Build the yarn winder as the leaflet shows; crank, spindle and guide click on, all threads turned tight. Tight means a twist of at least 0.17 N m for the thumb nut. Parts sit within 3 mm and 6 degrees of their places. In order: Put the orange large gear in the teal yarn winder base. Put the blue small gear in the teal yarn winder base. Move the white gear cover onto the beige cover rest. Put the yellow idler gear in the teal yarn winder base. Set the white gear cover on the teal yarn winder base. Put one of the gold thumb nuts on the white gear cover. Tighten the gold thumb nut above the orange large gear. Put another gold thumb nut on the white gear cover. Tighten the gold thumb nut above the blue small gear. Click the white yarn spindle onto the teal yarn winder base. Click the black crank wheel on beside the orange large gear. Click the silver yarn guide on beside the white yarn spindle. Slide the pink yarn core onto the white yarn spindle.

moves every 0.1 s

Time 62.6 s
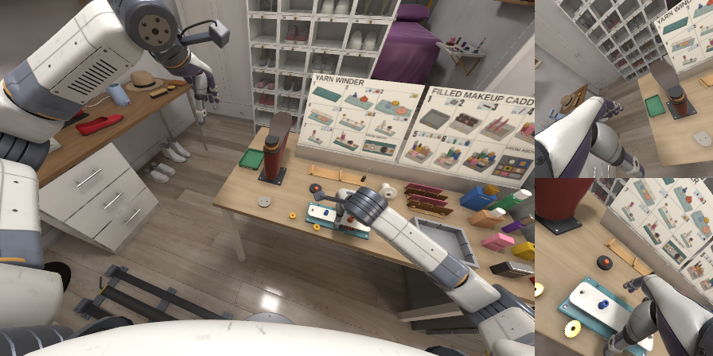C548 R559637333502600500531500595096t515488623i524605624m506605626r490541566l479539559e612610256 L459557362500600500493500400096t515512623i521394624m504394625r487393622l472396602e389545306

R494494497500482500500t500514501i500487500m500489500
R491495496500473500500t500512500i500489500m500487500
R489497494500466500500t500513500i500488500m500488500
R487499492500462501500t500512500i500488500m500488500
R486500492500460501500t500511500i500488500m500488500
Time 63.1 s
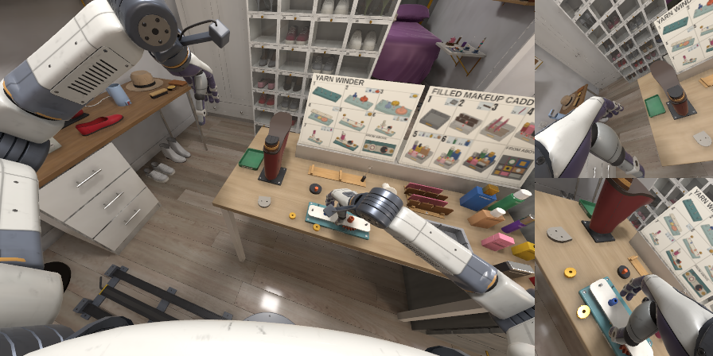C548 R555635330502600501484500599054t515512624i524581625m506582625r490541566l479539559e620602252 L459557362500600500493500400096t515512623i521394624m504394625r487393622l472396602e389545306

R486501493500460501500t500510500i500495500m500494500
R486503493499459501500t500502500i500495500m500495500
R487504493499459501500t500502500m500497500
R487505494500460501500i500498500m500498500
R487506494500461501500t500508499i500496499m500496499r500500498l500500499
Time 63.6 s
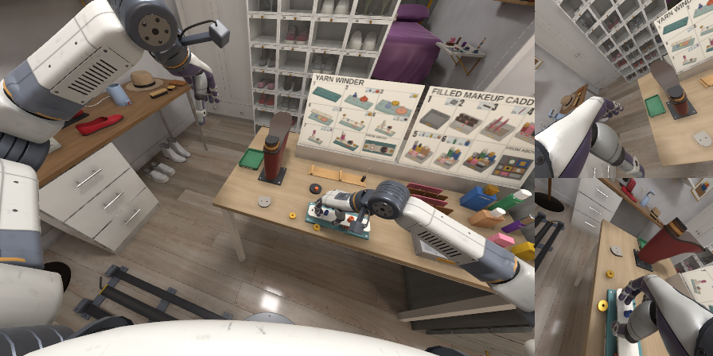C548 R548637326501600501425500566038t515520625i524573625m506572625r490541566l479539559e625594254 L459557362500600500493500400096t515512623i521394624m504394625r487393622l472396602e389545306

R487508494499464501500t500502500i500498500m500499500r500499500l501500500
R488510494499468501500i500500501r500500501l500500501
R491511495500475500500i500501500r500500501l500500501
R494512497500483500500m500501500
R497510498500490500500
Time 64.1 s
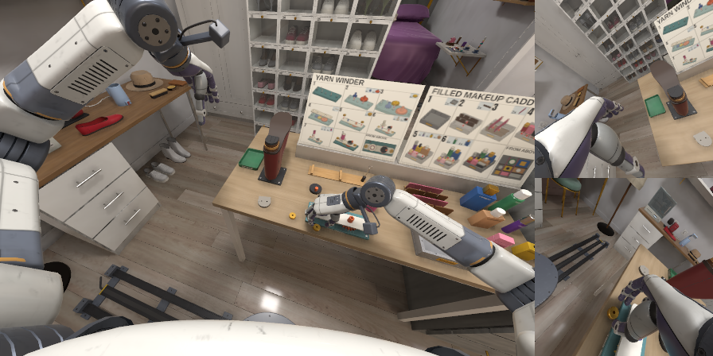C548 R543641324500600500403500523034t515522624i524571625m506571625r490540566l478539560e621596261 L459557362500600500493500400096t515512623i521394624m504394625r487393622l472396602e389545306

R499507499
R500502500500499500500
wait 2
R500500500
R500501500
R500507500
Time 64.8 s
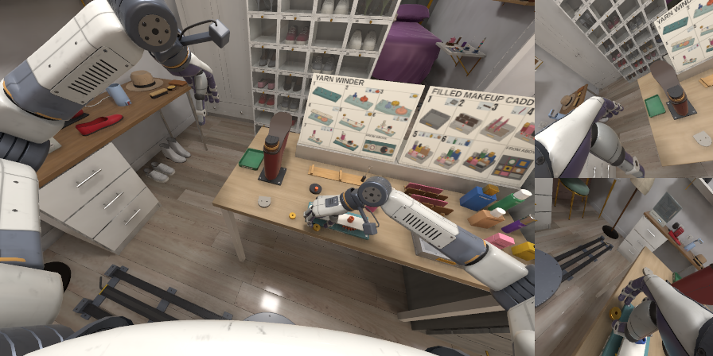C548 R542643324500600500402500519035t515522624i524571625m506572625r490540566l478539560e621596261 L459557362500600500493500400096t515512623i521394624m504394625r487393622l472396602e389545306

R500514500
R500517500
R500515500
R500509500
hold
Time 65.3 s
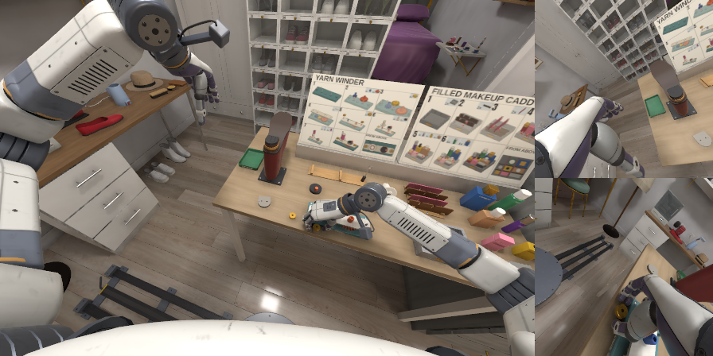C548 R542650324500600500402500519035t515522624i524571625m506572625r490540566l479539560e619599260 L459557362500600500493500400096t515512623i521394624m504394625r487393622l472396602e389545306

hold
Rt500505500i500496500m500496500
hold
Rt500505500i500496500m500496500
Rt500505500i500496500m500496500
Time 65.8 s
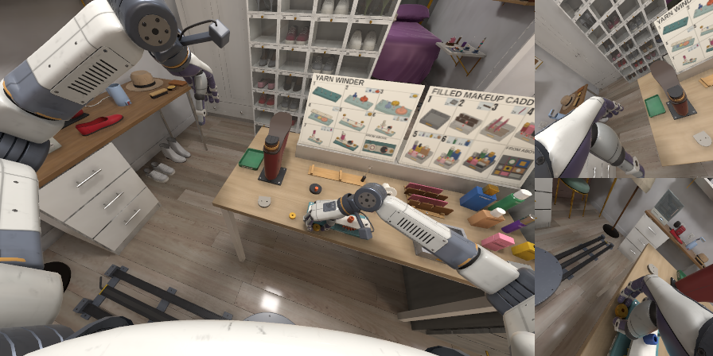C548 R542650324500600500402500519025t515527624i524567625m506567625r490540566l479539560e619599260 L459557362500600500493500400096t515512623i521394624m504394625r487393622l472396602e389545306

Rt500504500i500496500m500496500
Rt500504500i500496500m500496500
Rt499500500i500496500m500501500
Ri500496501m500501500
Rt500502499i500501500m500499499
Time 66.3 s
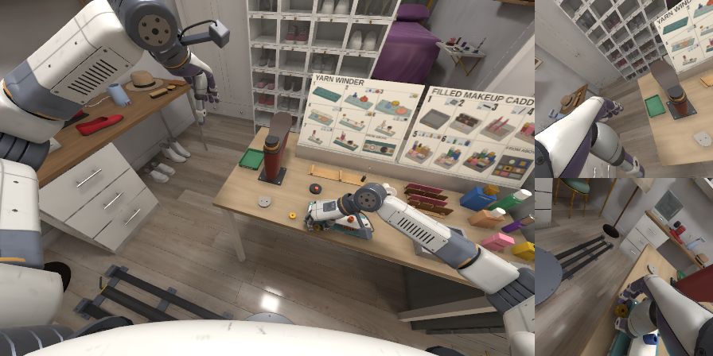C548 R542650324500600500402500519020t515529625i524562626m506566625r490540566l479539560e619599260 L459557362500600500493500400096t515512623i521394624m504394625r487393622l472396602e389545306

Rt501507498i500500499m500497499r500500499l500500499
Rt501508498i499499499m500496499r500500497l501500497
Ri499497499
Rt500507499i499496499m500496499r500500497l501501497
Rm500495499r500500497
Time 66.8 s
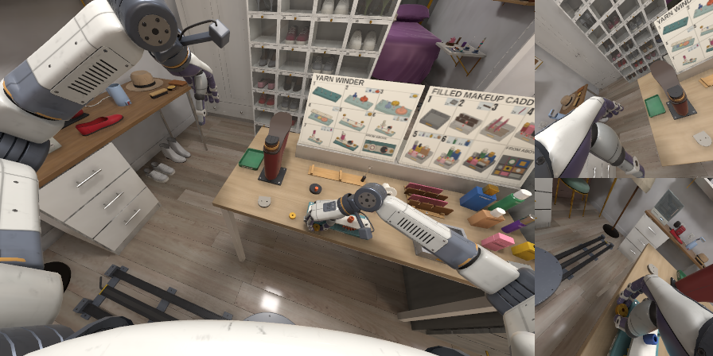C548 R542650324500600500402500519018t515531624i523563625m506565625r490540562l479540556e619599260 L459557362500600500493500400096t515512623i521394624m504394625r487393622l472396602e389545306

Rt500508498r500500497l500500498
Rr500500497l500500498
R501496499500499500500m500495498l500500498
R503488496500497500500i500496499r500501497l500501498
R510478489500490500500t500509498l500501498
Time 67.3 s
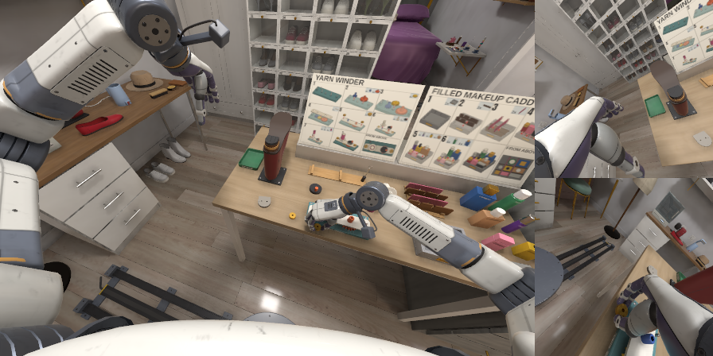C548 R543647323500600500401500516017t515531624i524562625m507565625r490541558l479540553e620598260 L459557362500600500493500400096t515512623i521394624m504394625r487393622l472396602e389545306

R521473476500479500500
R532473469500469500500t501510497i499496499r500501499l500501499
R540477468500462500500t501511497m499494498l500501499
R544483476499458500500r500501499
R546487488499456500500i499495499r499501499
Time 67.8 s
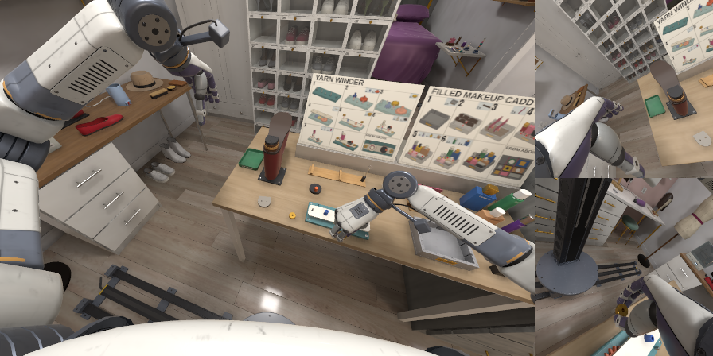C548 R561636310500600501408500460017t516532624i524562625m506565625r490542557l478542551e627588257 L459557362500600500493500400096t515512623i521394624m504394625r487393622l472396602e389545306

R546491502499455500500r499501499
R545494516499456499500
R542498525499458499500e487492537
R536501531499463499500e487484539
R529504529499471499500e489482533
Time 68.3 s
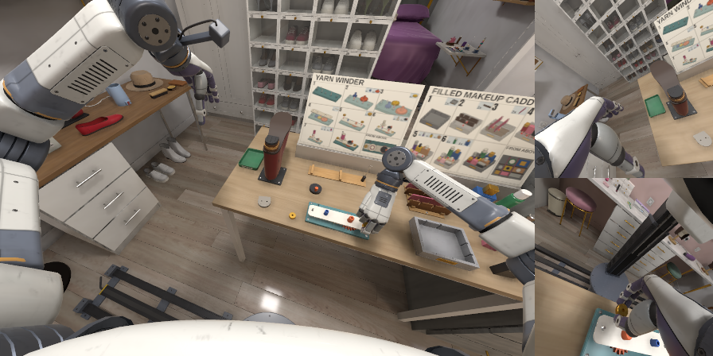C548 R581634319499600500455500411017t516532624i523562625m506565625r490543556l478542551e624584269 L459557362500600500493500400096t515512623i521394624m504394625r487393622l472396602e389545306

R519507522500481499500e491486524
R511508513500489499500e495490514
hold
hold
R500500500
hold
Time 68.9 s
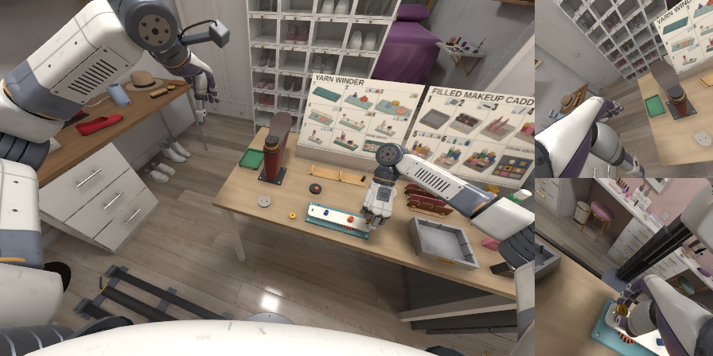C548 R585636324499600500467500405017t516532624i523562625m506565625r490543556l478542551e621579276 L459557362500600500493500400096t515512623i521394624m504394625r487393622l472396602e389545306

Rt499510497i499495498
R500501500
R501503500e501497500
R501504500e501495502
R501504500e501494502
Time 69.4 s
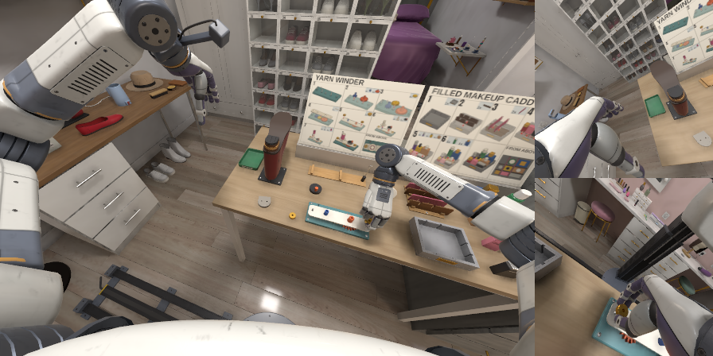C548 R585637324500600500467500405017t515531624i523562625m506565625r490543556l478542551e621578277 L459557362500600500493500400096t515512623i521394624m504394625r487393622l472396602e389545306

R500505500e500496502
R500505500e500496502
R500505500e500496502
R500505500e500496502
R500505500e500498501
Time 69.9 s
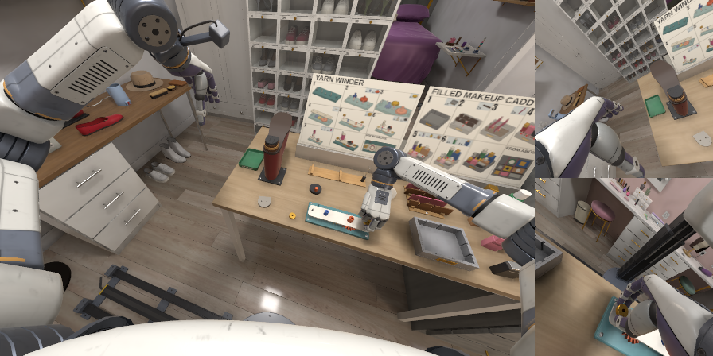C548 R585640324500600500467500405017t515531624i523562625m506565625r490543556l478542551e621577277 L459557362500600500493500400096t515512623i521394624m504394625r487393622l472396602e389545306

R500504500
hold
R499501500
hold
hold
R500500500
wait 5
R498500500t501513496m500493497
R498501500500502500500t502517495i499493498m500491496
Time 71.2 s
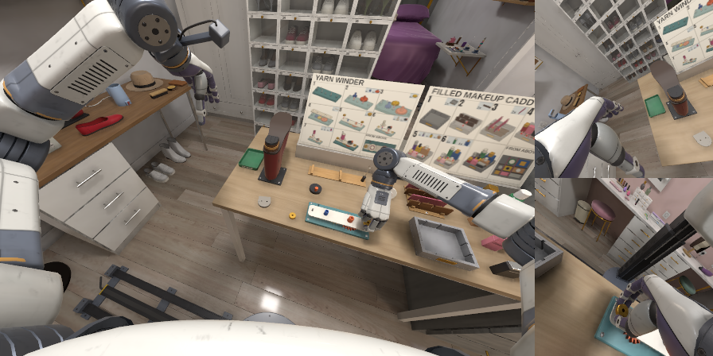C548 R585640324500600500467500405017t515531624i523562625m506564625r490543556l478542551e621576277 L459557362500600500493500400096t515512623i521394624m504394625r487393622l472396602e389545306

R498501500500510500500
R498500500500522500500t501518494
R498500500500537500500t500518494
R499500500500549500500
R499500500500555500500t499517494i499492497e521493464
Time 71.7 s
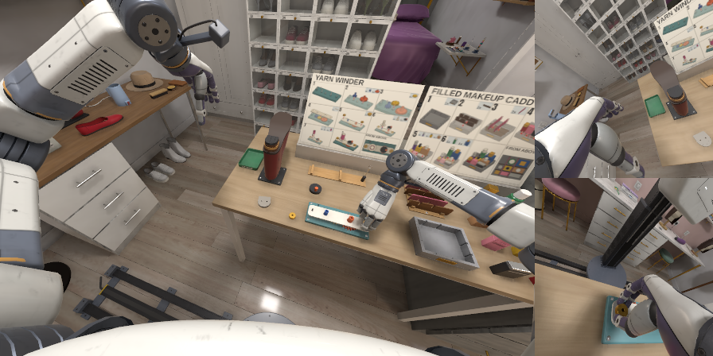C548 R585641324500600500429500429016t516532624i523562625m506564624r490543556l478542551e625577270 L459557362500600500493500400096t515512623i521394624m504394625r487393622l472396602e389545306

R499500501501556500500
R499500501501556500500
R500500501501556501500
R500500502501556501500
R500500502501555501500
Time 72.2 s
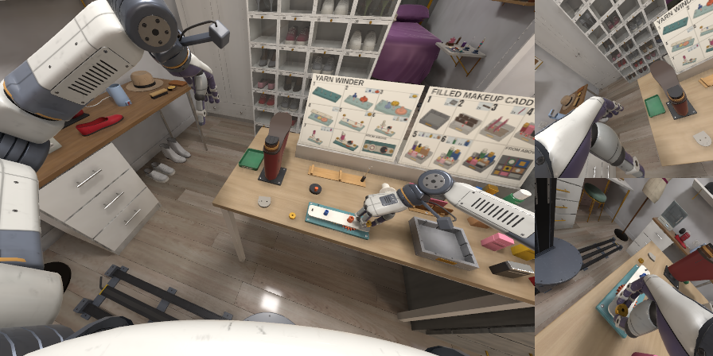C548 R585641323501600499401501517016t516531624i524561625m506564624r490543556l478542551e635571250 L459557362500600500493500400096t515512623i521394624m504394625r487393622l472396602e389545306

R500500502501549500500
R501500502501543500500
R501500502500538500500
R501500502500536500500
R501500502501534500500
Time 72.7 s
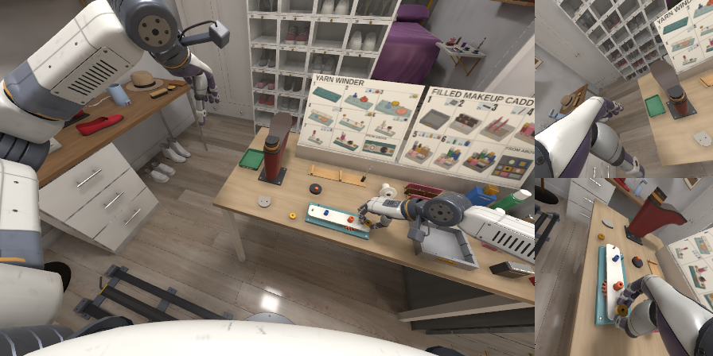C548 R585641323500600499438501578016t516531624i524561625m506564624r490543556l478542551e638564239 L459557362500600500493500400096t515512623i521394624m504394625r487393622l472396602e389545306

R501500501501533500500
R501501501500535500500
R501501502500538500500e498514501
R502500502500541500500
R502500501501538500500
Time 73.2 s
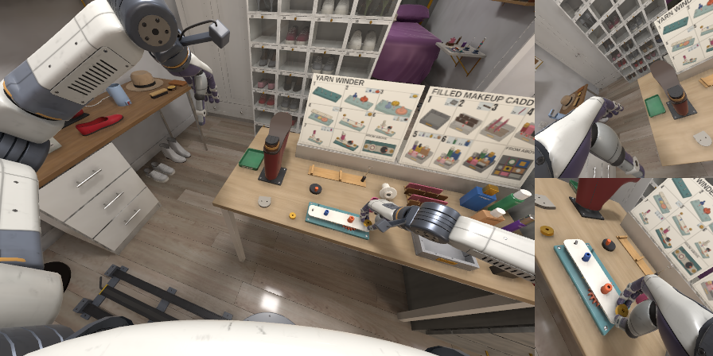C548 R584641324499600500494500600016t515531624i524561624m506564624r490543556l478542551e638567238 L459557362500600500493500400096t515512623i521394624m504394625r487393622l472396602e389545306

R502500501500532499500t500514496i499495499m500493498
R502501501500520499500t500505498i500498499m500497499
R502503501t500499500i500501500m500501500
Rt500498500i500503500m500503500
Rt500496500i500505500m500505500
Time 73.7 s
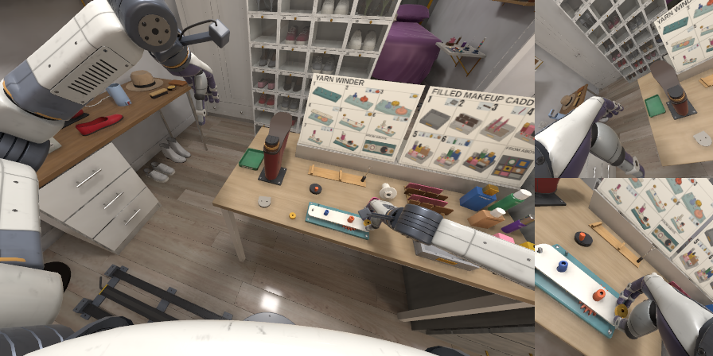C548 R585641324500600501525499597020t516528624i524563625m506565625r490543556l478542551e636573242 L459557362500600500493500400096t515512623i521394624m504394625r487393622l472396602e389545306

Rm500503500
hold
Rt500499500i500502500r500498502l500499501
Rt500499500m500501500r500498506l500500503
Ri500502501r500500505l500499503
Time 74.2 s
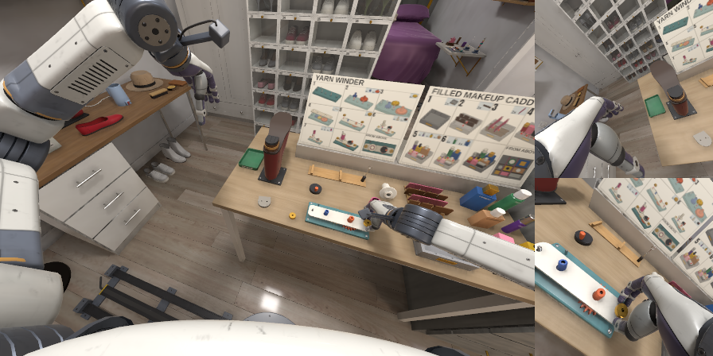C548 R585641324500600500524500597027t515525624i524567624m506568625r490541559l478541552e636573242 L459557362500600500493500400096t515512623i521394624m504394625r487393622l472396602e389545306

R501500502i500502501r500500503l501498506
R501499505r500500502
R496499510m500500501r500500502
R490500514r500500502l500500502
R492500519t500502500r500500502
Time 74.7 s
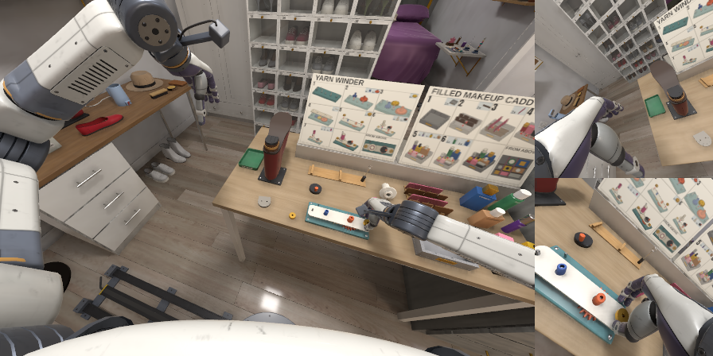C548 R583641327500600500524500597034t514520625i524569625m506569626r490541563l478539559e635576245 L459557362500600500493500400096t515512623i521394624m504394625r487393622l472396602e389545306

R500500522r500500502
R511500519t500507499l501500500
R519500512t498508499r500499501
R522500500t496508499
R519500489t493503499
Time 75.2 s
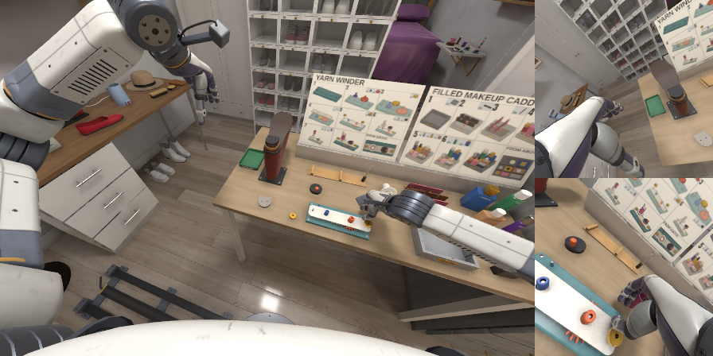C548 R587641334500600500524500597027t520527624i524569625m506569626r490540566l479539559e635576246 L459557362500600500493500400096t515512623i521394624m504394625r487393622l472396602e389545306

R511501481t494499500
R501501478t495495501
R490501482t498494501
R483500489t500493501
R481500501t502495501
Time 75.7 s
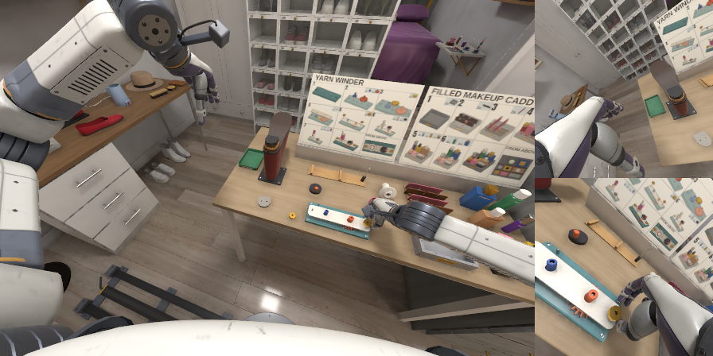C548 R587641326500600500524500597029t510525624i524569625m506569626r490540566l479539559e636573242 L459557362500600500493500400096t515512623i521394624m504394625r487393622l472396602e389545306

R482500510t504497501
R490500518t506500500
R499500522t507504500
R510500520t505507499
R518500514t501510499
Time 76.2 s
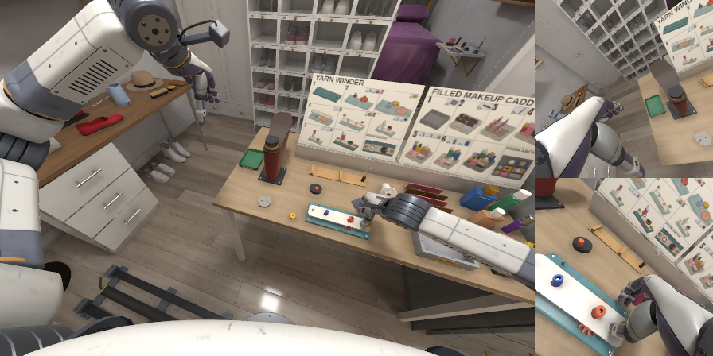C548 R583641331500600500524500597038t518516625i524569625m506569626r490540566l479539559e634579247 L459557362500600500493500400096t515512623i521394624m504394625r487393622l472396602e389545306

R522500502t498510499
R521500491t494507499
R513501482t492501499
R502501478t492496500
R490501481t494492501
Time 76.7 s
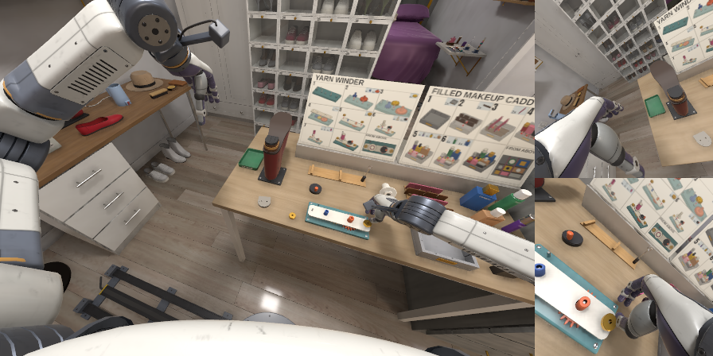C548 R590641329500600500524500597020t514534622i524569625m506569626r490540566l479539559e636573242 L459557362500600500493500400096t515512623i521394624m504394625r487393622l472396602e389545306

R482501487t498489502
R480501499t501489502
R481501510t505492502
R490500519t506497501
R500500522t507502501
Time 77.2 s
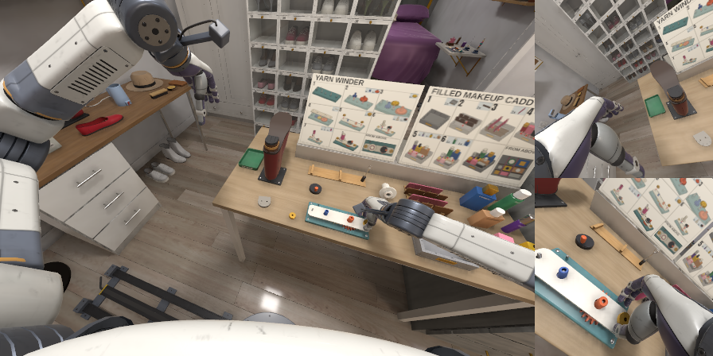C548 R583642328500600500524500597036t510517625i524569625m506569626r490540566l479539559e634578246 L459557362500600500493500400096t515512623i521394624m504394625r487393622l472396602e389545306

R511500519t505506500
R518500513t502510500
R522500502t498513499
R521500492t494511499
R515501483t492506499
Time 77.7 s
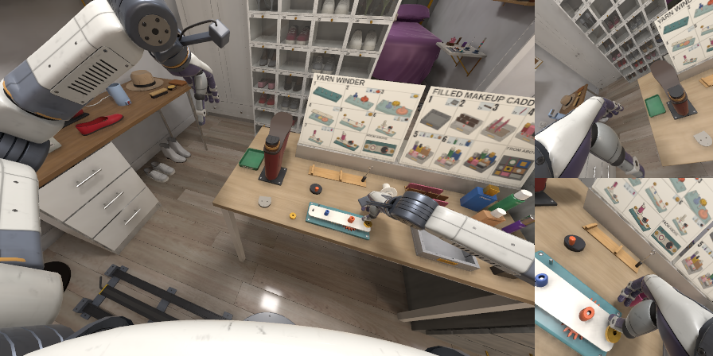C548 R588641333500600500524500597027t526527624i524569625m506569626r490540566l479539559e635576244 L459557362500600500493500400096t515512623i521394624m504394625r487393622l472396602e389545306

R504502478t489498500
R491502480t491493501
R482502487t494488502
R479501499t498488502
R481501509t504490502
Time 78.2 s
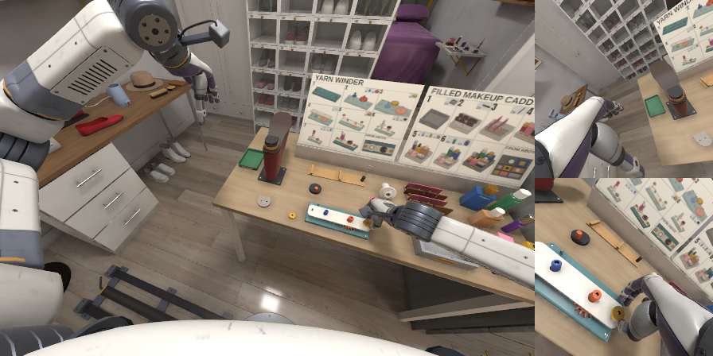C548 R585642326500600500524500597029t506525624i524569625m506569626r490540566l479539559e635575242 L459557362500600500493500400096t515512623i521394624m504394625r487393622l472396602e389545306

R490500518t507495501
R499500522t509501500
R510500520t508507500
R518500514t504512499
R522500503t500515499
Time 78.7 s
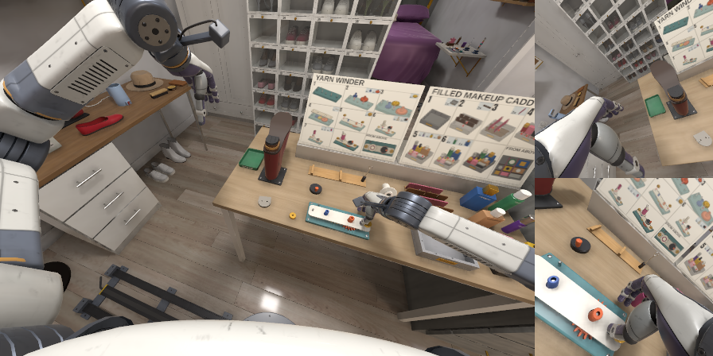C548 R585642333500600500524500597037t522517625i524569625m506569626r490540566l479539559e634579247 L459557362500600500493500400096t515512623i521394624m504394625r487393622l472396602e389545306

R521501492t495512499
R515501483t493508499
R504501478t490500500
R491501480t491494501
R483501485t493488502
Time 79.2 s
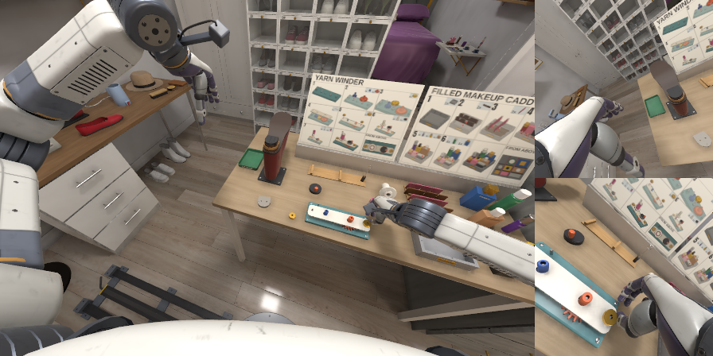C548 R589641327500600500525500597017t513537621i524569625m506569626r490540566l479539559e636573241 L459557362500600500493500400096t515512623i521394624m504394625r487393622l472396602e389545306

R484501491t498486503
R489500494500499501500t504488503
R496499496500491500500t506493502
R500500498500481500500t504499500
R501500499500470500500t503503500
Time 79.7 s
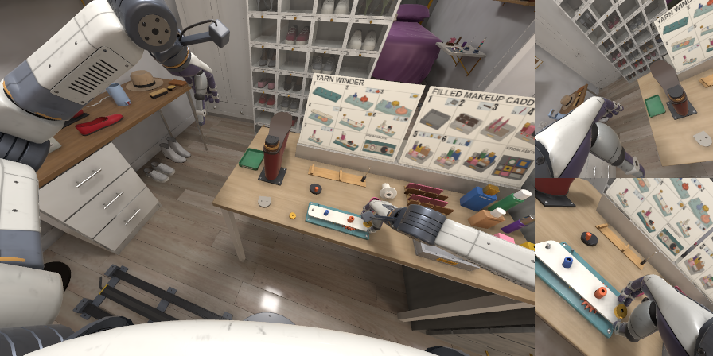C548 R585641324500600500517500599033t513521625i524569625m506569626r490540566l479539559e637572239 L459557362500600500493500400096t515512623i521394624m504394625r487393622l472396602e389545306

R501500499499463500500e505478492
R500500500500461500500t501502500
R500500501500464501500m500501500
R501500501500466501500
R501500501500467500500
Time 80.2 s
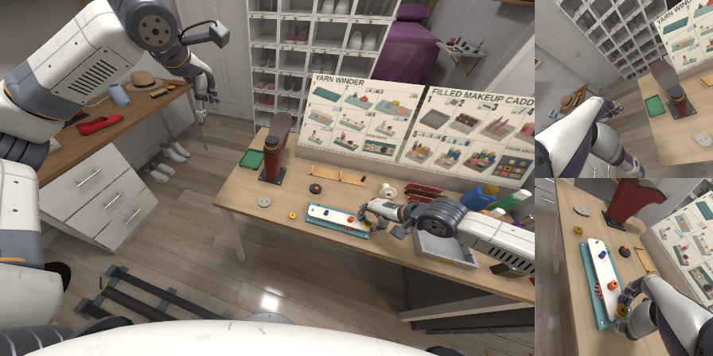C548 R585642323500600499453501588030t515524625i524569625m506569625r490540566l479539559e638565237 L459557362500600500493500400096t515512623i521394624m504394625r487393622l472396602e389545306

R501500501501466500500
R500500500501465500500
R500500500500462500500
R499500500500457500500
R499500500500451501500
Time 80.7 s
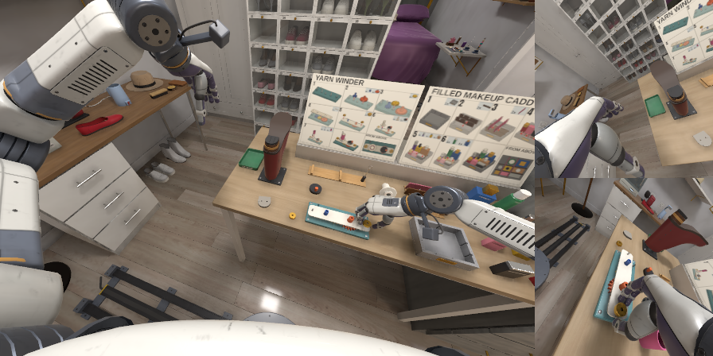C548 R585642324501600500410501544030t515524625i524569625m506570625r490540566l479539559e636570244 L459557362500600500493500400096t515512623i521394624m504394625r487393622l472396602e389545306

R499500500500448501500e488519536
R500500501500451500500
R500500501500460499500
R500500500499473499500
R500500499499486499500
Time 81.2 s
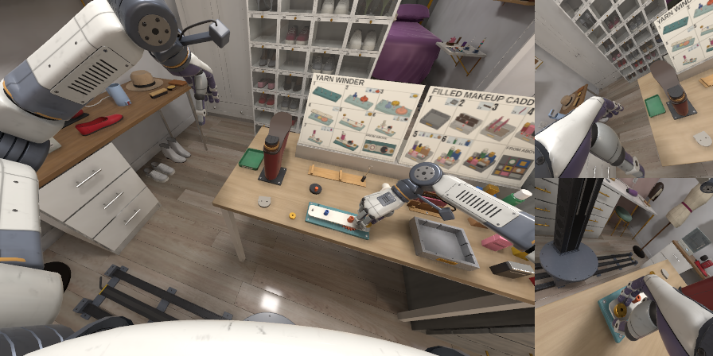C548 R585641324499600500404500474030t515524625i524569625m506570625r490540566l479539559e631577258 L459557362500600500493500400096t515512623i521394624m504394625r487393622l472396602e389545306

hold
hold
hold
Rt500505500i500496500m500496500
Rt500506500i500495500m500495500
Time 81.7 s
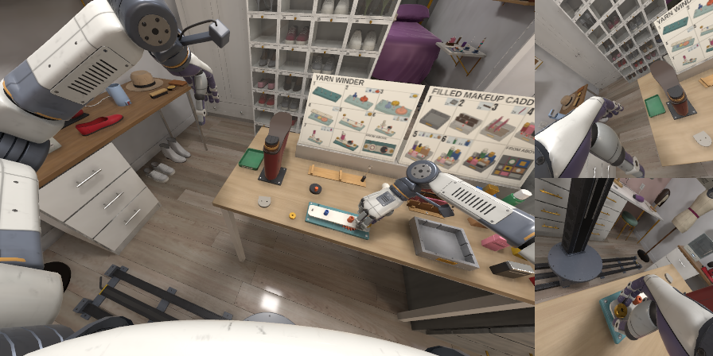C548 R585641324500600500405500470025t515527625i524567626m506567625r490540566l479539559e630578259 L459557362500600500493500400096t515512623i521394624m504394625r487393622l472396602e389545306

Rt500506500i500494500m500495500
Rt500501500i500494500m500495500
Ri500494500m500495500
Rt500505498i499498499m500498499
Rt501516495i498495497m500495497r500501498l500500499
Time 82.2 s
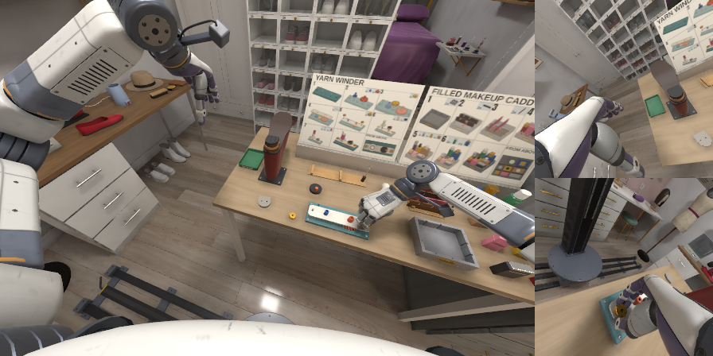C548 R585641324500600500405500470019t515528625i524562626m506563626r490540566l479539559e630578260 L459557362500600500493500400096t515512623i521394624m504394625r487393622l472396602e389545306

Rt502525491i498491496m500491495r500500497l500500497
R500500501500501500500t503527490i498488496m499489495r500500497l501500497
R500500501500509500500m499488495r500500497
R500499500500520500500t502525491r500500497l501501498
R500499500501528500500l500500498
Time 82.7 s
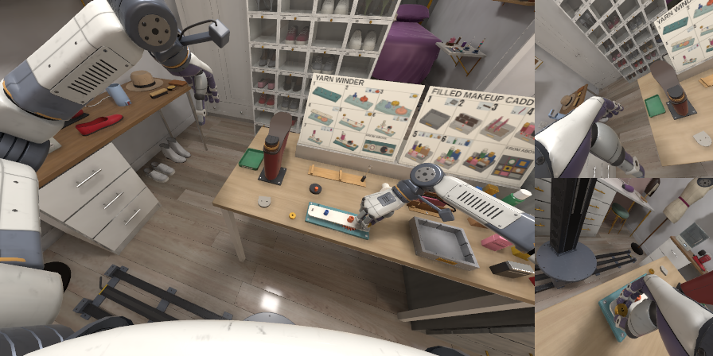C548 R585642324500600500401500486016t515531624i524562625m506563625r490540561l479540555e631577257 L459557362500600500493500400096t515512623i521394624m504394625r487393622l472396602e389545306

R500500501501531500500i498488496r500501497l500500498
R500500501500531500500l500500498
R500500501500531501500
R500500501500531500500r500501498l500501498
R500499501501531500500
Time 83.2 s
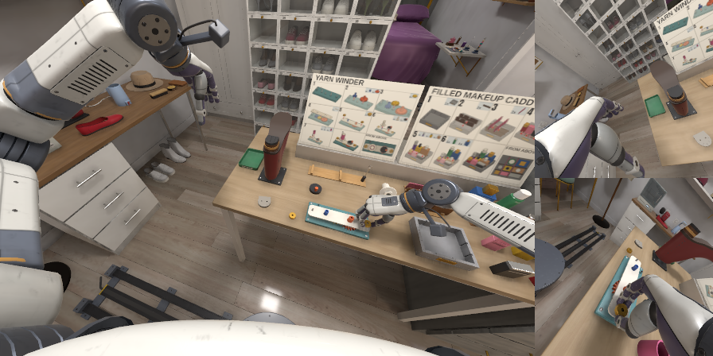C548 R585642324500600499408500538016t513531624i524561625m506563625r490541558l478540552e636572246 L459557362500600500493500400096t515512623i521394624m504394625r487393622l472396602e389545306

R500500500500496500500
Rt505525491r500501499l500501499
hold
hold
R500500500
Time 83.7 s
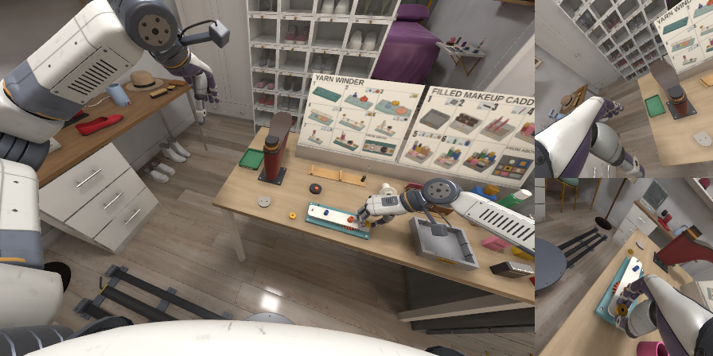C548 R585642323500600499405500531016t515531624i524561625m506563625r490542556l478541551e636572246 L459557362500600500493500400096t515512623i521394624m504394625r487393622l472396602e389545306

R500500500500501500500
R500500501500509500500
R500500501501519500500
R500500501501526500500
R500500501500527500500
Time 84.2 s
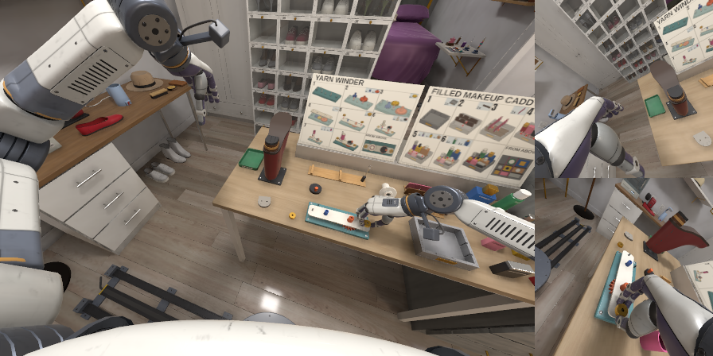C548 R585642324500600500416500554015t512532624i524561625m506563625r490542556l478541551e637569243 L459557362500600500493500400096t515512623i521394624m504394625r487393622l472396602e389545306

R500500501500522500500
R500500502500515500500t508524491m500487494r499501499
R501500502500511500500
R501500502500510500500
R500500500500499500500t510525491
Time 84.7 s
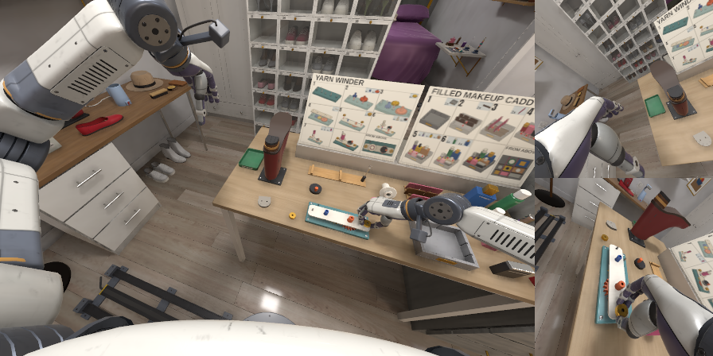C548 R585642324499600499430500571015t511532624i524560625m506563625r489543556l478541551e638567239 L459557362500600500493500400096t515512623i521394624m504394625r487393622l472396602e389545306

hold
hold
hold
hold
R500500501500507500500
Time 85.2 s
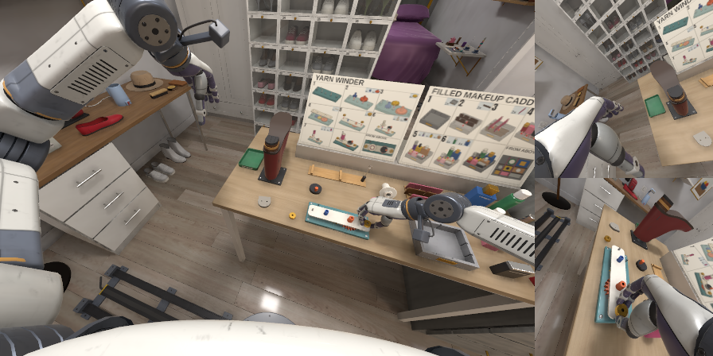C548 R585642323500600499427500568015t512531624i524560625m506563625r489543556l478541551e637567239 L459557362500600500493500400096t515512623i521394624m504394625r487393622l472396602e389545306

R501500501500515499500t510525491i497489496
R501499501501519499500
R501500501501520500500
R501500501500519500500
R501500501500519500500
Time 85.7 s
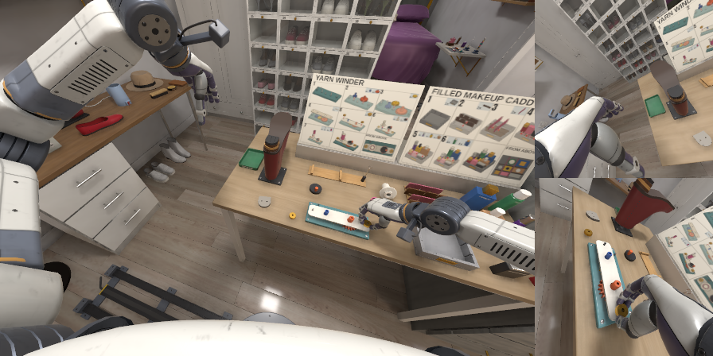C548 R585642323500600500451500587015t512532624i524560625m506563625r489543556l478541551e638565237 L459557362500600500493500400096t515512623i521394624m504394625r487393622l472396602e389545306

R501500501500519500500t512525491
R501499501500519500500
R502499502500513500500
hold
Rt513525490m499486494
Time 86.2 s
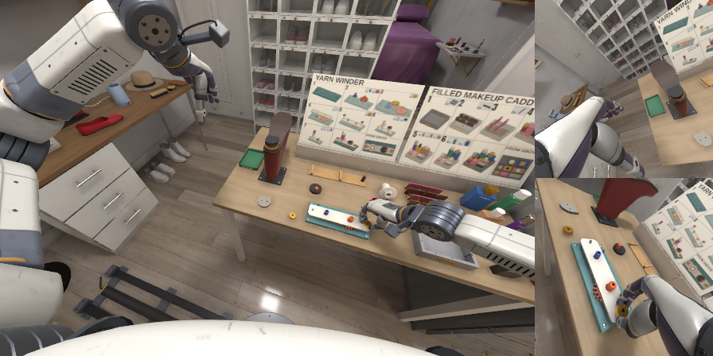C548 R584642323499600500469500595015t512531624i524560625m506564625r489543556l478541551e638566237 L459557362500600500493500400096t515512623i521394624m504394625r487393622l472396602e389545306

hold
hold
R500500500500500500500
Rt514525490
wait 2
Rt508516496i498493498m500492497
Rt501503500i500499500m500498500
Rt499498500i500502500m500502500
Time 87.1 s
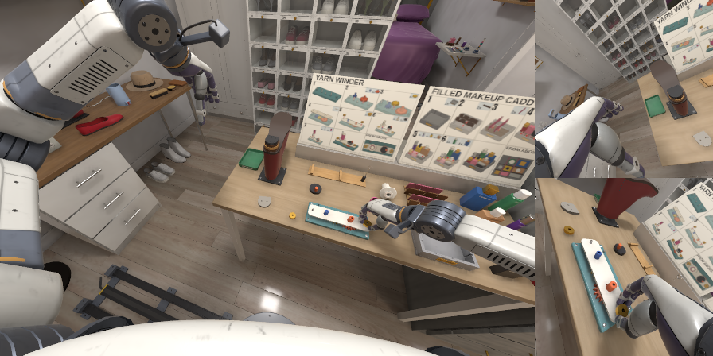C548 R584642323499600500468500595017t513531624i524560625m506564625r489543556l478541551e638566237 L459557362500600500493500400096t515512623i521394624m504394625r487393622l472396602e389545306

Rt500497500i500504500m500503500
Rt501493500i500508500m500506500r500499501l500499501
Rt503494500i500508500m500506500r500499502
Rt502496500i499506500m500503500r500498506l501498505
Rt502499500i499502500m501501500r500499504l501499504
